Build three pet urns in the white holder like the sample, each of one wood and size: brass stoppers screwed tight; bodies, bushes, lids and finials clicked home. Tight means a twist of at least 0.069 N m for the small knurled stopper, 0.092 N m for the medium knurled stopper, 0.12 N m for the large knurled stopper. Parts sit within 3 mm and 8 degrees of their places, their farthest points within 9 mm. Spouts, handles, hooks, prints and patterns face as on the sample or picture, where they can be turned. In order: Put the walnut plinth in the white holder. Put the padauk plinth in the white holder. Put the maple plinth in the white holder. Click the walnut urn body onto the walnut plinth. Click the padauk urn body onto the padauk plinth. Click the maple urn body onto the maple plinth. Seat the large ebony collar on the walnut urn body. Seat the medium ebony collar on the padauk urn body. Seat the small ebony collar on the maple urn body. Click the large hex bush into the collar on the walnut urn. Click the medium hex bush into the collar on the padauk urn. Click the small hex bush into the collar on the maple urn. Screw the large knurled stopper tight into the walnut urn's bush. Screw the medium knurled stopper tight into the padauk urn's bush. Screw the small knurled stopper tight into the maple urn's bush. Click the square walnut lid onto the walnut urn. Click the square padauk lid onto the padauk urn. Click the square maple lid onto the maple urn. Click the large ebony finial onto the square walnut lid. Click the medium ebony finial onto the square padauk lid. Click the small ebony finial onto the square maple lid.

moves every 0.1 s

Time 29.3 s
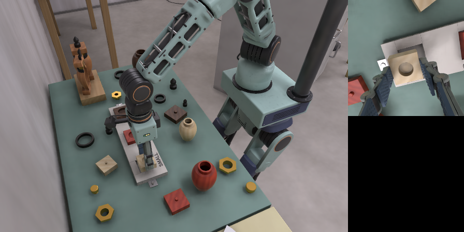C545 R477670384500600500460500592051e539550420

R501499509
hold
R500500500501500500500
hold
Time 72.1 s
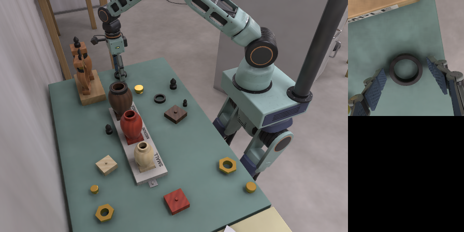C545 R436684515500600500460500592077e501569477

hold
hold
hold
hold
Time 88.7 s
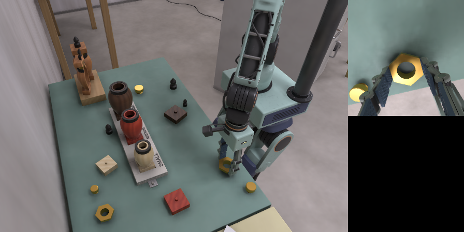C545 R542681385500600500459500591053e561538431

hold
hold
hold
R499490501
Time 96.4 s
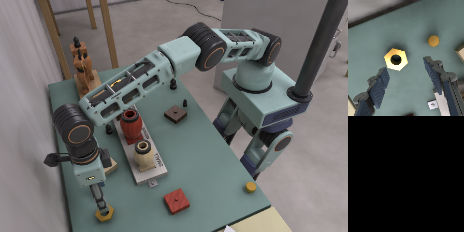C545 R449669348500600501468499595066e516588402

R499515488
R500508497
hold
hold
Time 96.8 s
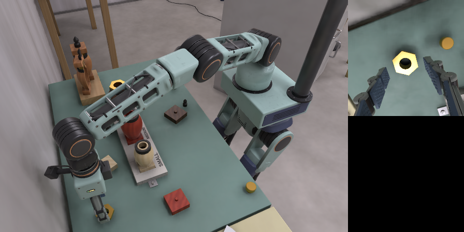C545 R449673345500600500467500595066e515592401

R499500500
hold
hold
R500509500
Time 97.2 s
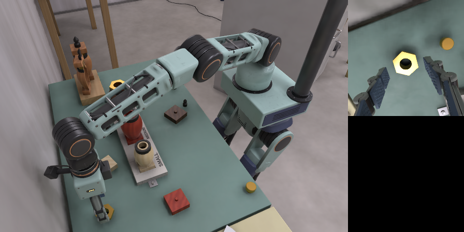C545 R449673345500600500467500595066e515593401

R499517500
R500519499
R500514499500501500500
R500507500
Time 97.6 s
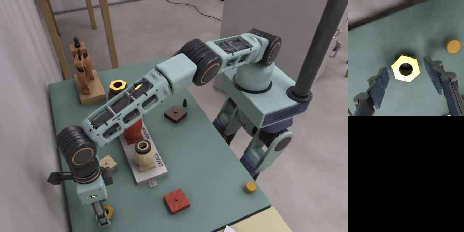C545 R448680344500600500468500595066e515595400

hold
R500500500
R500500500500500500468
hold
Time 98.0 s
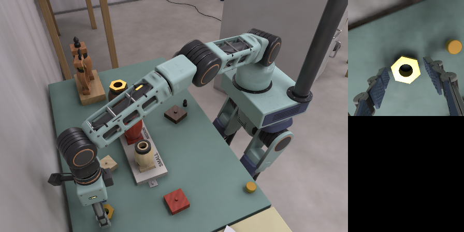C545 R448681344500600500468500595064e515596400

hold
hold
hold
hold
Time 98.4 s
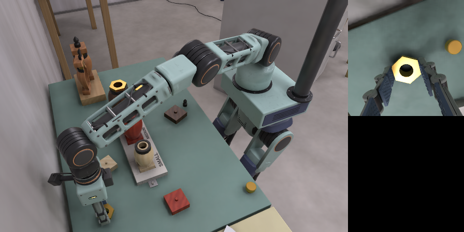C545 R448681344500600500468500595045e515596400

hold
hold
R500491500
R501480502
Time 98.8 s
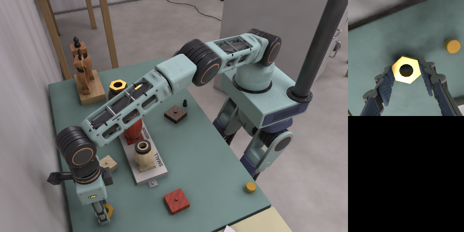C545 R448678344500600500468500595045e515595400

R502466509500499500500
R504460518
R506463530500499500500
R507471539
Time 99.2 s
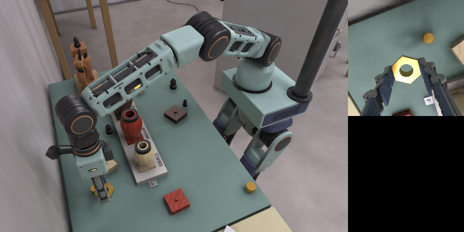C545 R450665352500600500467500594045e519580405

R509477544501498499500e517458520
R509479546501498499500e517462521
R509481545e516466523
R509481547501498500500e516468525
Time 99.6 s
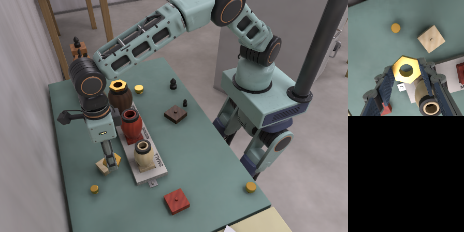C545 R454655374500600500465500594045e526562415

R509481547e515471526
R509481547500498499500e515474526
R509481547
R509481547501499499500
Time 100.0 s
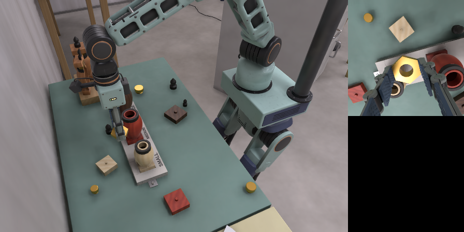C545 R457647392500600499462501593045e533550427

R509481546501498500500
R509482544
R508486539
R506491531
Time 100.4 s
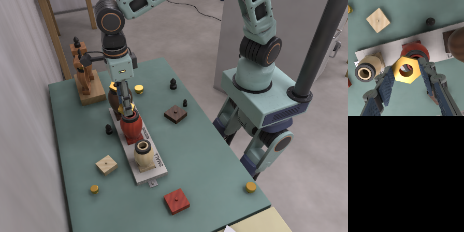C545 R461640413500600499460500592045e540542438

R503500520
R502507509
R500506502
R500502500
